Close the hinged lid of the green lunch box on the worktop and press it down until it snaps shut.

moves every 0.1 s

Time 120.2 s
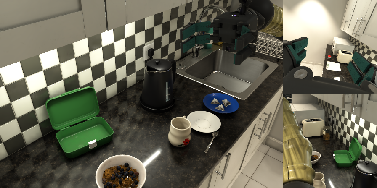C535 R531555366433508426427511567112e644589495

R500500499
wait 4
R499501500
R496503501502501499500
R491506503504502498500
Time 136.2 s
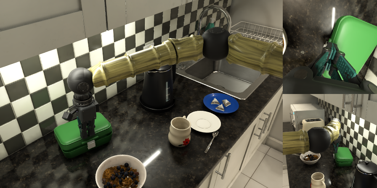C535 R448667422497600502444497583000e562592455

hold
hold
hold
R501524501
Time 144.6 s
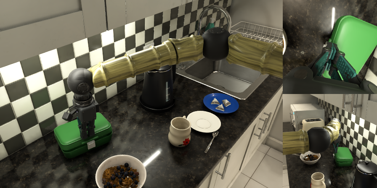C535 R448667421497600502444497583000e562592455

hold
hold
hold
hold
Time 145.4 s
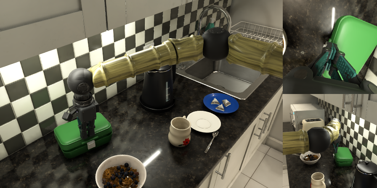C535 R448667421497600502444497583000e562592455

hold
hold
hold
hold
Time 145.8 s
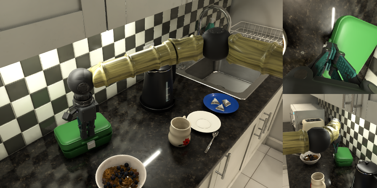C535 R448667421497600502444497583000e562592455

hold
hold
hold
hold
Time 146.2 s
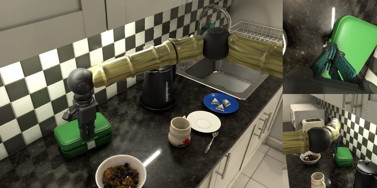C535 R448667421497600502444497583000e562592455

hold
hold
hold
hold
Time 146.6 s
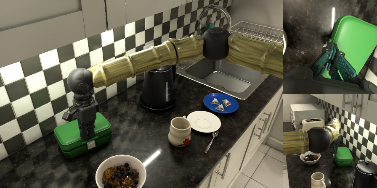C535 R448667421497600502444497583000e562592455

hold
hold
hold
hold
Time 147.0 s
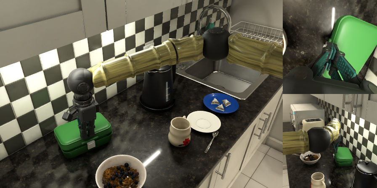C535 R448667421497600502444497583000e562592455

hold
hold
hold
hold
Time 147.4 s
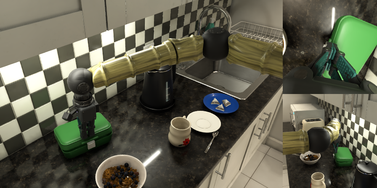C535 R448667421497600502444497583000e562592455

hold
hold
hold
hold
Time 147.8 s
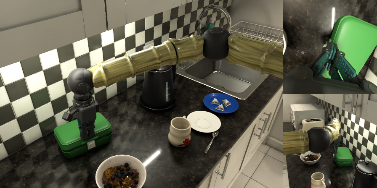C535 R448667421497600502444497583000e562592455

hold
hold
hold
hold
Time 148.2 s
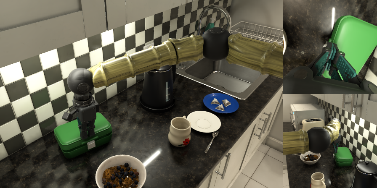C535 R448667421497600502444497583000e562592455

hold
hold
hold
hold
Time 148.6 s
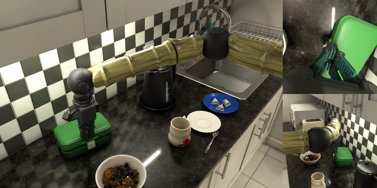C535 R448667421497600502444497583000e562592455

hold
hold
hold
hold
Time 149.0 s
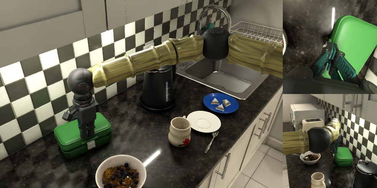C535 R448667421497600502444497583000e562592455

hold
hold
hold
hold
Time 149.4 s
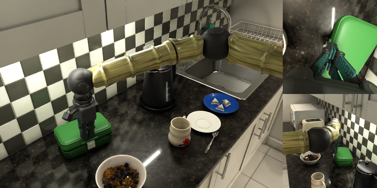C535 R448667421497600502444497583000e562592455

hold
hold
hold
hold
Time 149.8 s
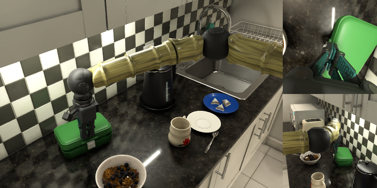C535 R448667421497600502444497583000e562592455

hold
hold
hold
hold
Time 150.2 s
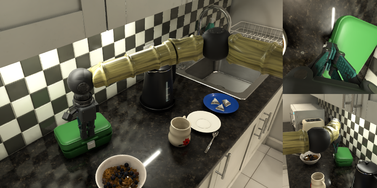C535 R448667421497600502444497583000e562592455

hold
hold
hold
hold
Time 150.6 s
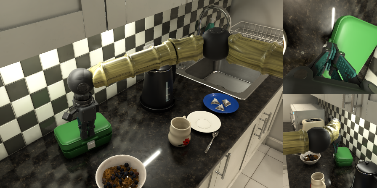C535 R448667421497600502444497583000e562592455

hold
hold
hold
hold
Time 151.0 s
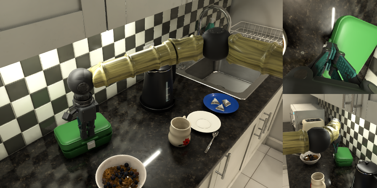C535 R448667421497600502444497583000e562592455

hold
hold
hold
hold
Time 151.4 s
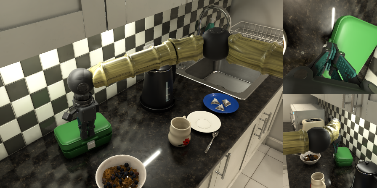C535 R448667421497600502444497583000e562592455

hold
hold
hold
hold
